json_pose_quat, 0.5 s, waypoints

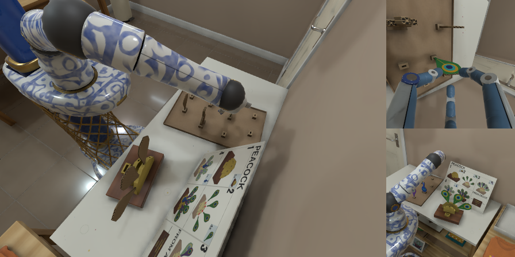R 626 218 161, -2 65 -76, 41 70 59, 37, tips 0 -26 147, 23 13 146, -23 14 146. Base. Camera 682 -246 669, -22 47 -85, 87 48 4
{"arm": {"position": [0.626, 0.218, 0.161], "rotation": [0.079, -0.194, -0.919, -0.335], "gripper": 0.037, "thumb": [0.000, -0.026, 0.147], "index": [0.023, 0.013, 0.146], "middle": [-0.023, 0.014, 0.146]}, "base": [0.000, 0.000, 0.000]}

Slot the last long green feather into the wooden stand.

{"arm": {"position": [0.626, 0.244, 0.131], "gripper": 0.020, "thumb": [0.000, -0.016, 0.147], "index": [0.016, 0.010, 0.146], "middle": [-0.016, 0.010, 0.146]}}
